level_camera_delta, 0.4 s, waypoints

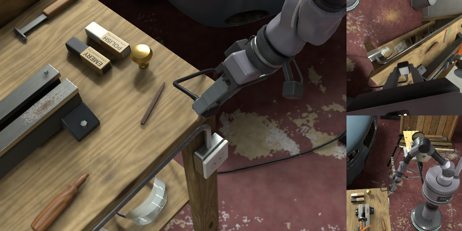R -4 742 495, -62 79 -5, -62 -52 -59, 35. Camera 1718, -8 84 54, 100 9 0

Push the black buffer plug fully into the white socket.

R555498530468534517491
